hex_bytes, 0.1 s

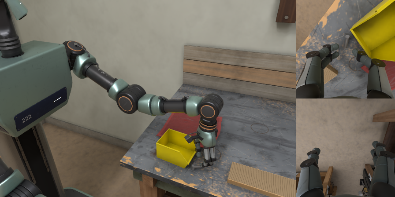R -131 764 307, 0 100 0, 45 0 89, 126, tips 0 -75 146, 12 74 147, -12 74 147. L 178 645 649, -5 100 1, -29 -2 96, 33, tips 0 25 145, 12 -24 147, -12 -24 147. Camera 1478, -2 50 87, 100 4 0

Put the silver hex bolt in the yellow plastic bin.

8008008008008008000008008008008008008008008008008387F381C7F5803963BDA800800800800800800800800800
